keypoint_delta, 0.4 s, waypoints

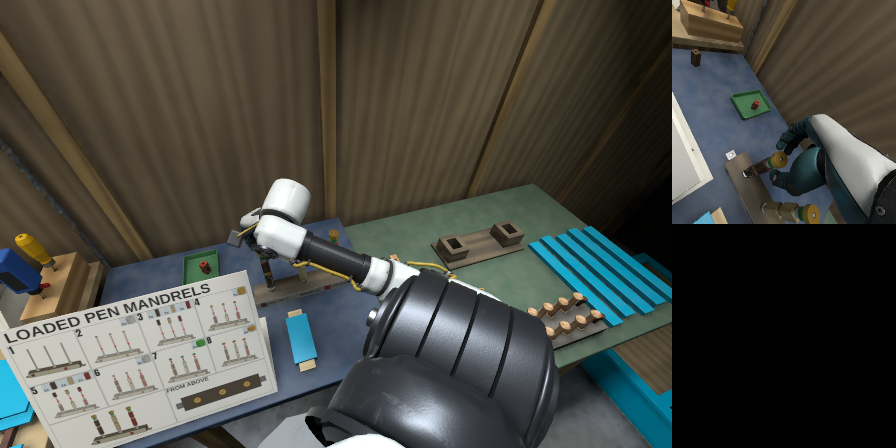R -177 546 462, -1 100 0, -74 -1 68, 29, tips 15 25 125, 23 69 126, 6 68 125, -10 40 65, -21 39 58. Base. Head -58 45. Camera 1552, 0 71 71, 100 0 0

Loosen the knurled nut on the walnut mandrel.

R498500500467500489537501512t500499500i500500500m500500500r500500500l500500501 B500500500
